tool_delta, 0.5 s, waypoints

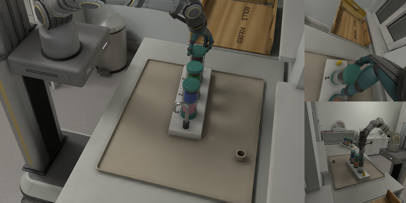R 162 792 1063, -16 98 -13, 79 21 58, 70, tips 13 -2 105, 20 80 105, 6 80 105. Base. Camera 969, 0 70 71, 100 0 0

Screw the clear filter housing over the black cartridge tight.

R499499492500473374501t500500500i500500500m500500500 B500500500
